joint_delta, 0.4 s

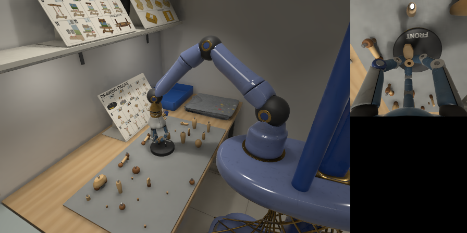R joints 26 52 30 95 -36 42 -122, 560 -41 864, 1 0 -100, -80 60 -1, 16, tips 0 -16 146, 16 9 146, -13 7 146. Torso joints 591. Base. Camera 111 728 1514, 36 -79 -50, -92 -40 -3

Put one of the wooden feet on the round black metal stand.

R496511493498494489504485t501512494i487487491m504497498 B500500500
